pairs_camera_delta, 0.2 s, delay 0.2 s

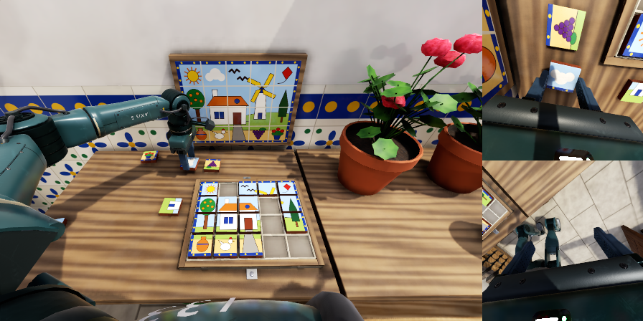R 367 118 189, 0 75 66, 93 25 -28, 110. L -176 -1 692, 0 74 67, -11 66 -74, 51. Base. Head 22 41. Camera 1295, 0 -75 -66

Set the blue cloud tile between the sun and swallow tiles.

R: position x=+0 y=+0 z=+0 | L: position x=+40 y=+0 z=-43 rotation rx=-0.3 ry=+18.0 rz=+16.1 grip=-8 | base forward=+0 left=+0 turn_left=+0.0
